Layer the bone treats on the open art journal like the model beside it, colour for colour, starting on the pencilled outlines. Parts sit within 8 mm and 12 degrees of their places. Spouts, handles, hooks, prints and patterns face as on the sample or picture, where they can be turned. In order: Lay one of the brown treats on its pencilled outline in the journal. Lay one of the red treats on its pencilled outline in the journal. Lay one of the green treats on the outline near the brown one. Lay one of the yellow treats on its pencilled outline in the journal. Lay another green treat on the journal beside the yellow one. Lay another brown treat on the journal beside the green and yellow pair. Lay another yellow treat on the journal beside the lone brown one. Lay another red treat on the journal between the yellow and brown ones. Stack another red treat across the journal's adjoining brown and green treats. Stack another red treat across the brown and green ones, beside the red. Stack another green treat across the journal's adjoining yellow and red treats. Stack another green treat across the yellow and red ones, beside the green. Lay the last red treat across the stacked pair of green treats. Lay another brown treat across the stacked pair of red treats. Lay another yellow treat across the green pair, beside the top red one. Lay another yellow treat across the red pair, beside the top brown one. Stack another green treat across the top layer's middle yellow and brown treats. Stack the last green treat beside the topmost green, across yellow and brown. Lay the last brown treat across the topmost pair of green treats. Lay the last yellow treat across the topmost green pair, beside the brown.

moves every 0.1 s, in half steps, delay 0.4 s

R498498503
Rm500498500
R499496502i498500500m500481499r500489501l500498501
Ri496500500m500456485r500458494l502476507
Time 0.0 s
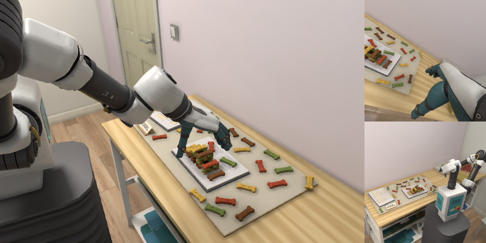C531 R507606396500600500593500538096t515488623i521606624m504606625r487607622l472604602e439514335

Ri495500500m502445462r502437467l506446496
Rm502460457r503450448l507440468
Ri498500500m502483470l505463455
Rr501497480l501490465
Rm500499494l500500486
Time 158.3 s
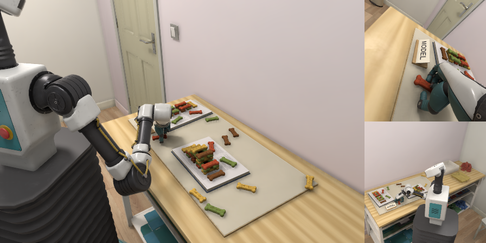C531 R464682521500600500480500598015t517526606i517568607m506544574r490540566l479539559e451654423

Ri500496501
Ri500495500
Rt500501500
Rt500497500i501495500
Rt500499500i500499500
Rt500502499i500497499m500500498r500500497l500500498
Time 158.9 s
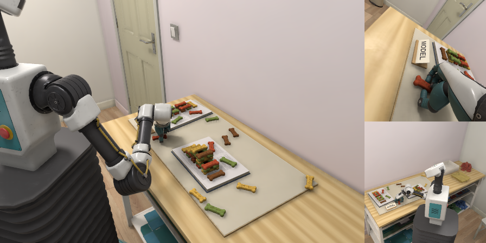C531 R464682521500600500480500598010t518530606i518566608m506544574r490540566l479539559e451654423

Rm500500497
Rt500503499i500496499m500500497r500500497l501500497
Rm500500497r500500497
Rm500500497r500500497l501500498
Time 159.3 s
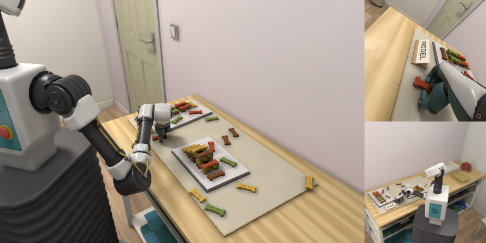C531 R464682521500600500480500598009t518529606i518563607m506544574r490540566l479539559e451654423

Rt500503499m500500497r500500497l500500498
Rm500500497r500500497l500500498
R499498499m500500497l500501498
R499494499m500500497r499501498
R499490499
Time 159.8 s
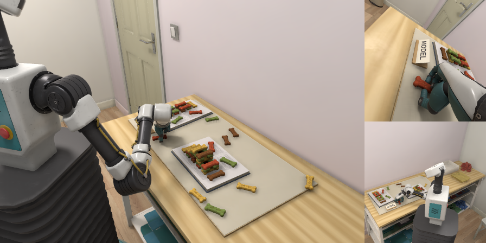C531 R464682521500600500480500598007t518531606i518563607m506544569r490540562l479539556e451654423

R499484499i501495499m500501499l500501499
R499472504500504500500
R499460510500508500500r500501499
R499452521500514500500
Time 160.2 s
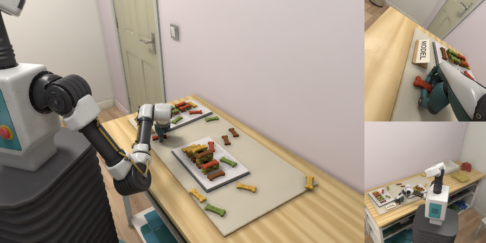C531 R464682521500600500480500598007t518531606i518563607m506544565r490540559l479540553e451654423

R500450531500520500500
R503456545500530500500
R506468554500536500500
R506480556499538499500
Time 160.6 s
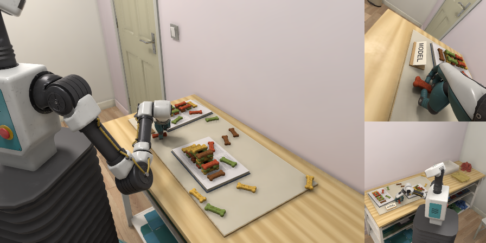C531 R465678521500600500482500598007t518531606i518562608m506545564r490541558l478541552e452654425

R506486556499540499500
R505490558499540499500
R505492558501540499500
R505492558500540497500
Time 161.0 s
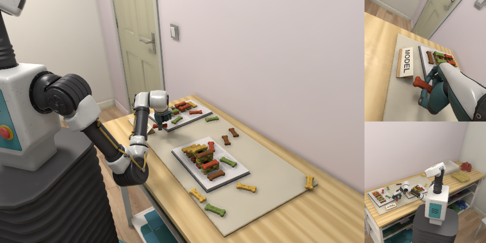C531 R466670529499600500500500600007t518531606i518562608m506545564r490541558l479541552e446657438

R505492558500540497500
R505492558500540497500
R506492556501540499500
R506492556501540499500
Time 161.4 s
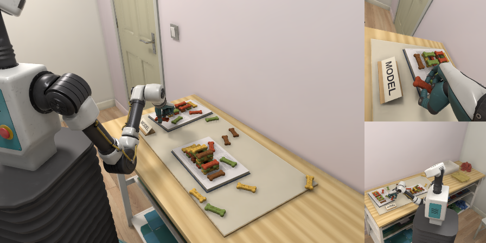C531 R467668540499600499527501596007t518531606i518562608m506545564r490541558l479541552e433658455

R506492556501540499500
R505492558500540500500
R504494557500540500500
R504494551500536497500
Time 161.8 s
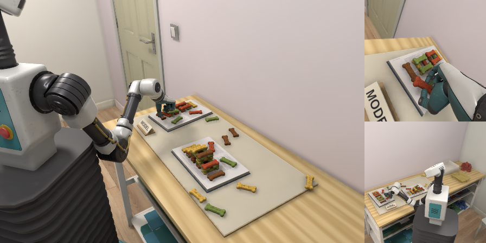C531 R469667552499600499552501585007t518531606i518562608m506545564r490541558l479541552e424655469

R503496540500530497500
R502494530501520499500
R500496517501514499500
R499496507
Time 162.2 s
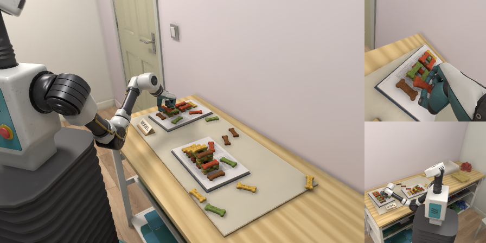C531 R470667564499600499573501568007t518531606i518562608m506545564r490541558l479541552e421648481

R499496501
hold
hold
R496508499
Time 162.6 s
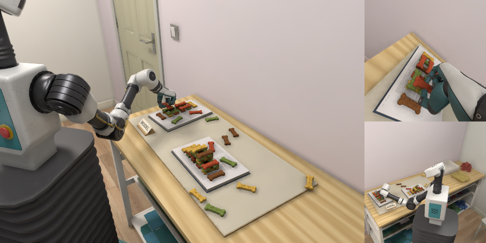C531 R471666570500600499583501556007t518531606i518562608m506545564r490541558l479541552e420643487

R494516500501498501500
R494524500
R497522500
R499518499
R499510499
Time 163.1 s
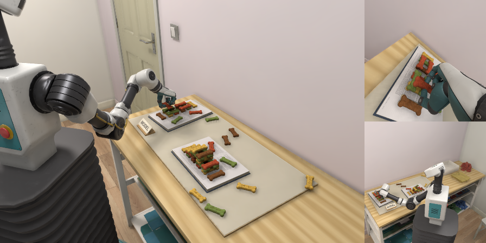C531 R471667571500600500584500555007t518531606i518562608m506545564r490541558l479541552e420643487

hold
hold
hold
hold
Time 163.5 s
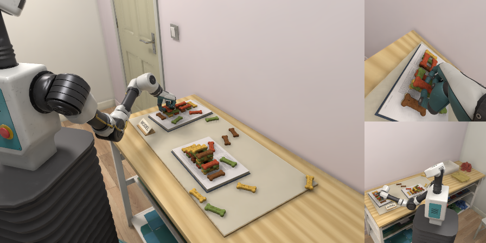C531 R471672571499600500583501556007t518531606i518562608m506545564r490541558l479541552e420644486

hold
R497496497
hold
Rt501502499i501495497r500501500
hold
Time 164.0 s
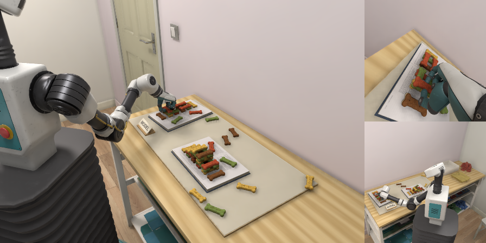C531 R471673571499600500583500556007t518531606i518562608m506545564r490541558l479541552e420644486

hold
Rt500501500i500498499
R499494499500500497500t499500500i500500501r500499500
Rt499498500i500502500
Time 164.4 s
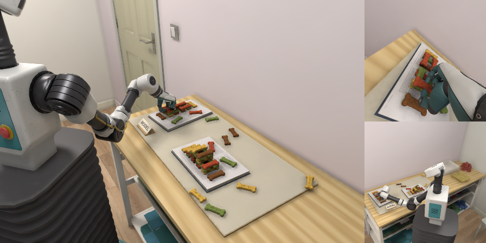C531 R471673571499600500583500556007t518531606i518562607m506545564r490542558l479541552e420644486

R497492497t499496500i500504500
R496490499t500495501i500504499
R499486499t500497500i500504500m500500501r500500501l500500501
R507478496i499502500m500499505r500500503l500499504
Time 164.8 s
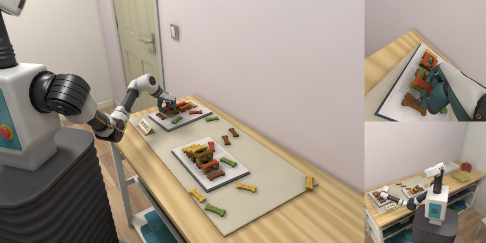C531 R471672571500600500583500556008t518531607i518563608m506545564r490542558l479541552e419644485

R518472487500502500500m500500506r500500504l500499503
R539470474500506500500m500500506l500500503
R560472464500508500500m500499505r500500502l500500503
R580480452500510500500r500500502l500500502
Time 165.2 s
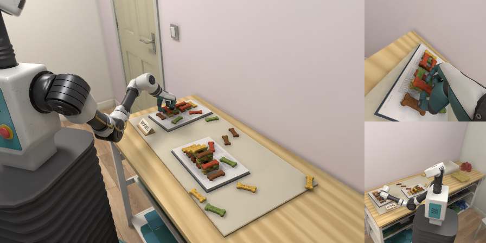C531 R471671570500600500583500556015t518526607i518567607m506545565r490541558l478541553e419644486

R594490444500512500500r500500502l500500502
R601496439500514500500m500500501r500500502
R601498439500514500500r500500502
R600500441500512500500l501499501
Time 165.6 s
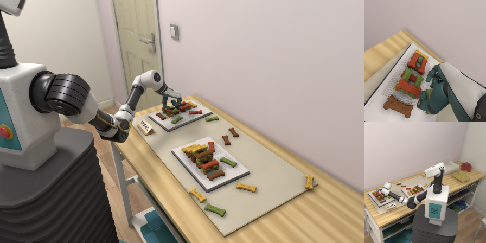C531 R480666565500600500585500552015t518526607i517568608m506544573r490541562l478540557e424644485

R601504439500512500500r500499501
R601506439501512499500r500499501
R600508441500512497500
R600510441499514499500
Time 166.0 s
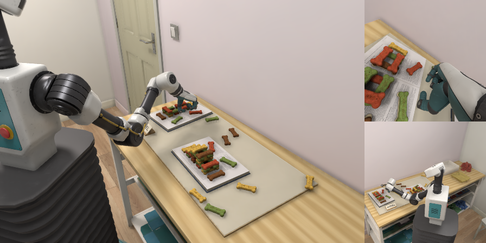C531 R500666554500600500590500545015t518526607i517568608m506543574r490541565l478540559e439645478

R600512441500514500500
R602514441500514500500
R598516442501512499500
R588516446501510499500
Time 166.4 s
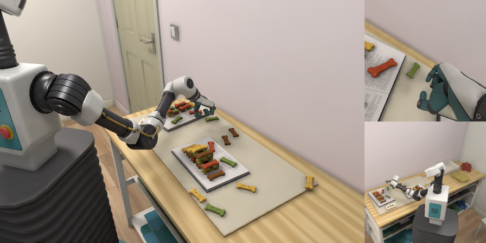C531 R520668542500600500593500537015t518526607i517568608m506543574r490540566l479539560e453644469

R573514454501510499500
R552508467
R532502478499504499500
R513500490499502499500
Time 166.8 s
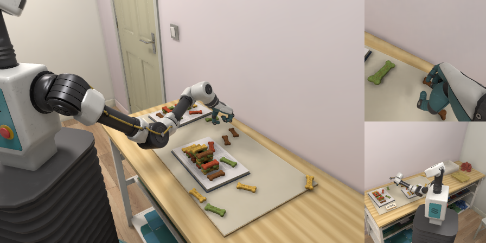C531 R540672531500600500596500529015t518526607i517568608m506543574r490540566l479539560e464639463

hold
R499496499
hold
hold
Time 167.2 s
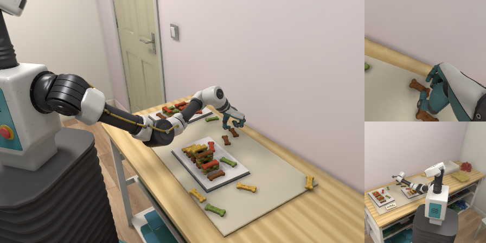C531 R550674525500600500597500525015t518526607i517568608m506543574r490540566l479539560e469635461

hold
hold
R496494499
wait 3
R499508499
R499522499
R497530500
R497530500
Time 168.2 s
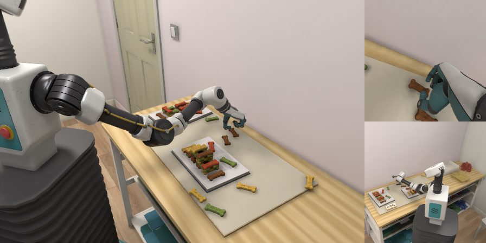C531 R550674525500600500597500525015t518526607i517568608m506543574r490540566l479539560e470635461

R497524500
R497514500
R499504499
hold
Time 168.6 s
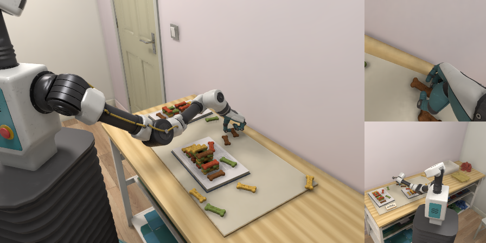C531 R551679525500600500597500525015t518526607i517568608m506543574r490540566l479539560e469635462

Rt499500500
Ri500501501
hold
Rt500505500i500496501
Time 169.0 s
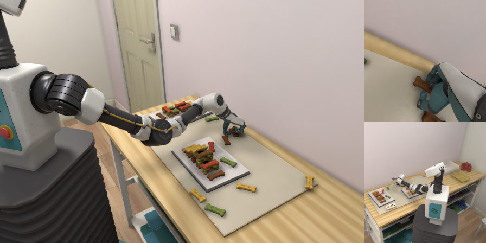C531 R551682526500600500597500525015t518526606i517568607m506543574r490540566l479539560e468635463

hold
Ri501495500
R494500497t500502500i500495500
Ri501495500
Rt500498500i500499500
Rt500500499i500498499m500500498r500500499l500500499
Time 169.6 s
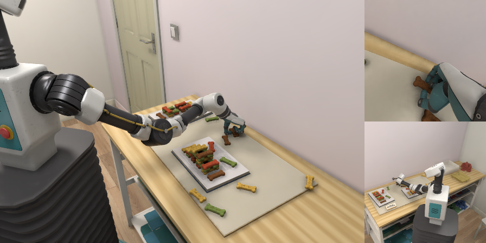C531 R551682526501600500597499525010t517530606i517565608m506543574r490540566l479539560e468635463

Rt500502498i500497498m500500497r500500497l501500497
Rt501504499i501496499m500500497
Rt501503499m500500497r500500497l501500497
Rm500500497r500500497
Rt500503499i500496499m500500497r500500497l500500498
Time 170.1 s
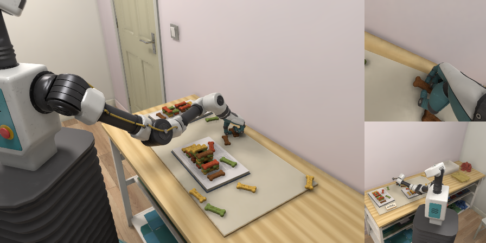C531 R551682526501600500597499524009t517529606i518563608m506543574r490540566l479539559e468635463

Rm500500497r500500497l500500498
Rm500500497l500501498
R497496497500500503500
R497492497i501495499m500501498r499501499l500501499
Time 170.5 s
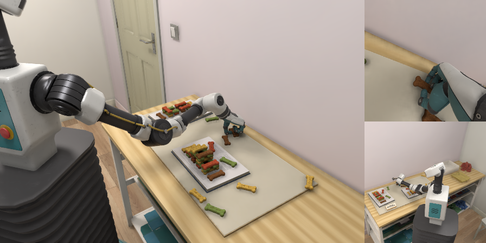C531 R551682526501600500597499524007t518531606i518562607m507543570r490540562l479539556e468635463

R497488497
R494482500
R486470509501498499500r500501499l500501499
R475462520500496500500
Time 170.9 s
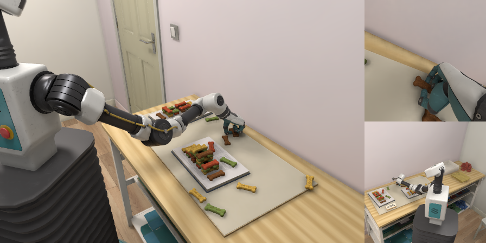C531 R551682526500600500597500525007t518531606i518562607m507543566r491540559l479540553e468635463

R455458537500492500500
R437458553500490500500
R420462568500488500500
R412466576500486500500
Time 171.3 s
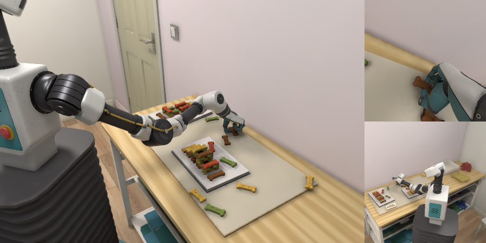C531 R550680526499600500597501525007t518531606i518562608m507544565r490541558l478541553e468635463

R406470579500484500500
R406474579500484500500
R408476580500484500500
R408482580500486500500
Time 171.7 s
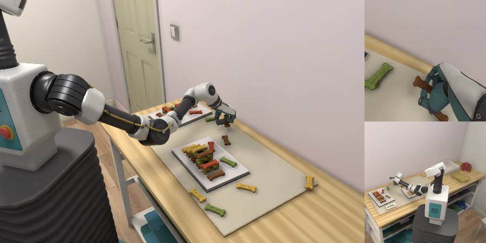C531 R539673536499600500595500531007t518531606i518562608m507544565r490541558l478541552e464637467

R406484582500484500500
R405486581501484501500
R406488579501484501500
R408492578500486500500
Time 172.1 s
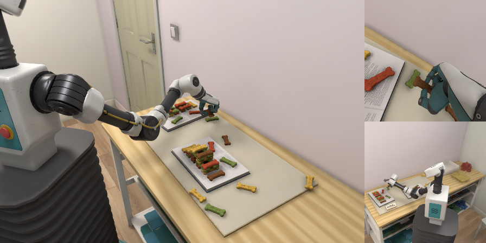C531 R521668552500600500591500541007t518531606i518562608m507544565r490541558l478541552e454638477

R415494573500486500500
R426496565501488499500
R445496545501492499500
R464496529500494500500
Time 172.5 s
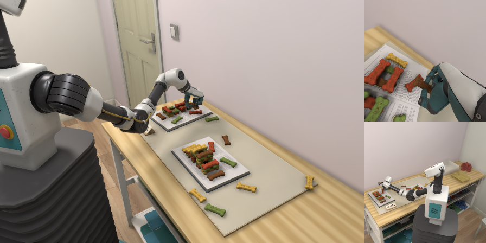C531 R503666568499600500587501550007t518531606i518562608m507544565r490541558l478541552e442635488

R483496512
R493496504
hold
hold
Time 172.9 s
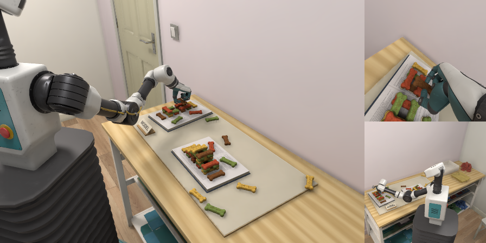C531 R489666581500600500582500557007t518531606i518562608m507544565r490541558l478541552e434631495

hold
R497508497501502499500
R497518497
R497528497501502499500
R500524500
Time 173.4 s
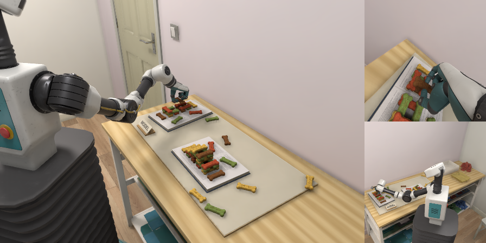C531 R487666583499600500581501558007t518531606i518562608m507544565r490541558l478541552e433629497

R499520499
R499510499
R497504497
hold
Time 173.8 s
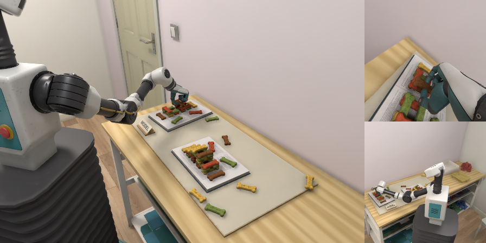C531 R487670583500600501582500557007t518531606i518562608m507544565r490541558l478541552e432630496

hold
R497496500t500502499i500496498r500501500
Rt500501500i500499500
R499494499499500499500t500499500i500501500r500499500
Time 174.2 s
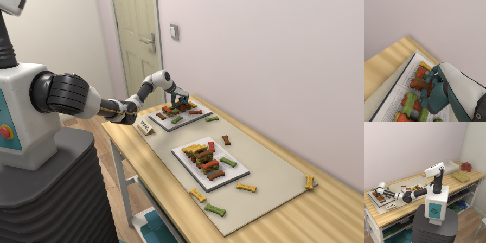C531 R487673583500600501582500557007t518531606i518562608m507544565r490541558l478541552e432631496

R499492499t500497500i500503500r500499500
R499488499t500495500i500505500
R497484497t499494500i499506499m500499504r500500503l500499502
R497470497t499497500i499503500m500500506r500499504l501497503
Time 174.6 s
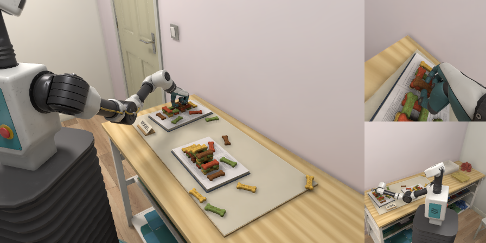C531 R487673583500600501582500557007t518531607i518562608m507544565r490542558l478541552e432631496

R501458496500498500500m500499507l501498504
R514452486500492500500t500501500m500500505r500500502l501498503
R531454471500486500500m500500503r500500502l500500502
R552466450500478500500r500500502l500500502
